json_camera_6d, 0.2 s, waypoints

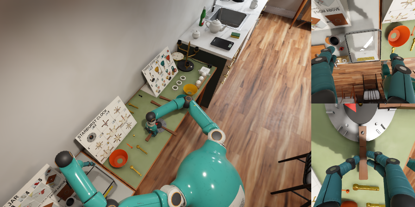R -33 235 1408, 0 61 79, 86 41 -31, 13, tips 0 -16 145, 12 15 146, -12 15 147. L -402 387 970, 0 60 80, 68 -59 44, 126, tips 0 75 145, 12 -74 147, -12 -74 147. Base. Camera 1298, 0 -60 -80
{"right": {"position": [-0.033, 0.235, 1.408], "rotation": [0.513, -0.682, 0.521, 0.858, 0.408, -0.310], "gripper": 0.013, "thumb": [0.000, -0.016, 0.145], "index": [0.012, 0.015, 0.146], "middle": [-0.012, 0.015, 0.147]}, "left": {"position": [-0.402, 0.387, 0.970], "rotation": [-0.734, -0.541, 0.411, 0.679, -0.585, 0.443], "gripper": 0.126, "thumb": [0.000, 0.075, 0.145], "index": [0.012, -0.074, 0.147], "middle": [-0.012, -0.074, 0.147]}, "base": [0.000, 0.000, 0.000]}

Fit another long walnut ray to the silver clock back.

{"right": {"position": [-0.032, 0.235, 1.412], "rotation": [0.498, -0.689, 0.527, 0.867, 0.396, -0.301], "gripper": 0.000, "thumb": [0.000, -0.005, 0.141], "index": [0.012, 0.008, 0.144], "middle": [-0.012, 0.007, 0.143]}, "left": {"position": [-0.402, 0.387, 0.970], "rotation": [-0.733, -0.541, 0.411, 0.680, -0.585, 0.442], "gripper": 0.126, "thumb": [0.000, 0.075, 0.145], "index": [0.012, -0.074, 0.147], "middle": [-0.012, -0.074, 0.147]}, "base": [0.000, 0.000, 0.000]}
